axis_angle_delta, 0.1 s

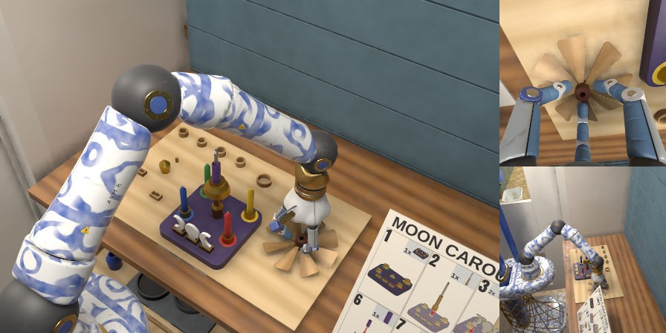R 533 -172 43, 0 0 -100, 64 77 0, 40, tips 0 -28 147, 24 14 147, -24 14 146. Camera -69 -437 921, 58 39 -72, 58 -81 3

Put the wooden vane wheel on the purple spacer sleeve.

position: -0.1 0.0 0.0; gripper: 3.9; thumb: 0.0 0.1 0.0; index: -0.1 -0.1 0.0; middle: 0.0 -0.1 0.0
